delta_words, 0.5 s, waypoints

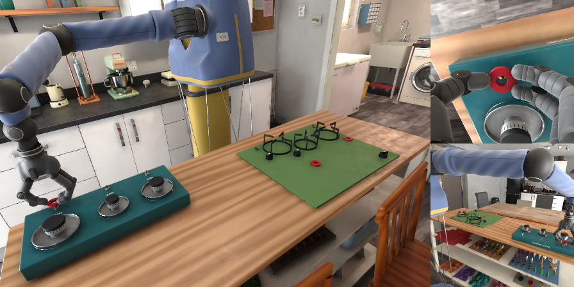R -571 502 606, -2 100 -1, 95 3 31, 29, tips 0 -28 159, 15 22 160, -15 24 160. Base. Camera 584, -3 47 88, 100 7 0

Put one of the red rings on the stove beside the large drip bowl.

R right 1 down 11 near 3 close 14t500508496i500494497m500493497 B500500500
